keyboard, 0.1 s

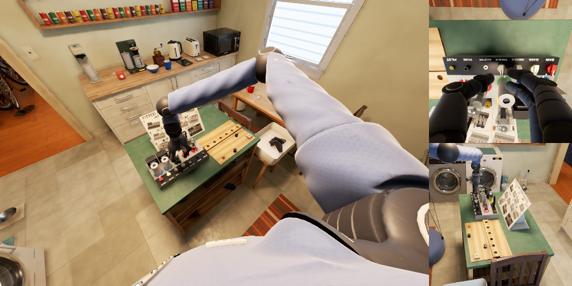R -192 714 498, 0 100 1, -80 0 -60, 24, tips 0 -24 176, 15 22 178, -15 22 178. Base. Head -17 49. Camera 1716, 1 76 65, 100 -1 0

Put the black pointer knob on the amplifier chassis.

> d13 r16 w11 e3
